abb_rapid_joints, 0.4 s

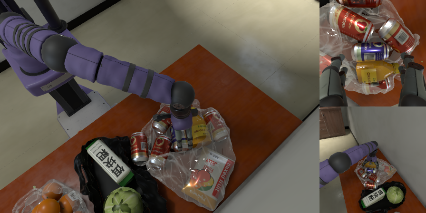R joints -7 70 38 53 -36 69 -110, 664 254 835, -4 2 -100, -85 53 4, 126, tips 18 -74 147, 18 74 147, -18 74 147, -18 -74 147. Torso joints 531. Camera 922 29 1629, -42 25 -87, 64 76 -9
MoveAbsJ [-7.1,69.6,37.9,52.5,-35.7,68.7,-110.3], vmax, fine, tool0;
g_MoveTo 126.1;
Set_thumb [18.4,-74.1,146.6];
Set_index [18.4,74.0,146.9];
Set_middle [-18.4,74.1,147.0];
Set_ring [-18.4,-74.1,146.9];
Set_torso [531.5];

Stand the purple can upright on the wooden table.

MoveAbsJ [-6.4,72.9,38.4,50.8,-34.5,68.9,-112.3], vmax, fine, tool0;
Set_thumb [18.4,-74.0,146.7];
Set_index [18.4,74.2,146.9];
Set_middle [-18.4,74.2,147.1];
Set_ring [-18.4,-74.0,147.0];
